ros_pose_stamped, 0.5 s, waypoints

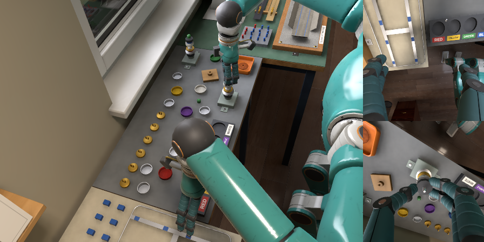R 473 8 113, 0 0 -100, -66 75 0, 18, tips 0 -18 145, 12 18 146, -12 17 146. L 331 460 175, 0 0 -100, 0 -100 0, 126, tips 0 75 145, 12 -74 147, -12 -74 147. Base. Camera 154 717 834, 39 -51 -77, -86 -50 -11
right_pose: {position: {x: 0.4732, y: 0.0075, z: 0.1126}, orientation: {x: -0.350, y: 0.937, z: 0.002, w: 0.000}}
right_gripper: {position: 0.0180}
right_thumb: {thumb_x: 0.0000, thumb_y: -0.0180, thumb_z: 0.1453}
right_index: {index_x: 0.0115, index_y: 0.0175, index_z: 0.1462}
right_middle: {middle_x: -0.0115, middle_y: 0.0168, middle_z: 0.1465}
left_pose: {position: {x: 0.3314, y: 0.4596, z: 0.1749}, orientation: {x: 1.000, y: 0.000, z: 0.000, w: 0.000}}
left_gripper: {position: 0.1261}
left_thumb: {thumb_x: 0.0000, thumb_y: 0.0751, thumb_z: 0.1454}
left_index: {index_x: 0.0115, index_y: -0.0741, index_z: 0.1465}
left_middle: {middle_x: -0.0115, middle_y: -0.0741, middle_z: 0.1465}
base: {forward: 0.0000, left: 0.0000, turn_left: 0.000}

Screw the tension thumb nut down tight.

right_pose: {position: {x: 0.4709, y: 0.0066, z: 0.1125}, orientation: {x: 0.192, y: 0.981, z: 0.002, w: 0.001}}
right_gripper: {position: 0.0039}
right_thumb: {thumb_x: 0.0000, thumb_y: -0.0037, thumb_z: 0.1394}
right_index: {index_x: 0.0115, index_y: 0.0084, index_z: 0.1431}
right_middle: {middle_x: -0.0115, middle_y: 0.0065, middle_z: 0.1425}
left_pose: {position: {x: 0.3306, y: 0.4588, z: 0.1757}, orientation: {x: 1.000, y: 0.000, z: 0.000, w: -0.001}}
base: {forward: 0.0000, left: -0.0002, turn_left: 0.000}
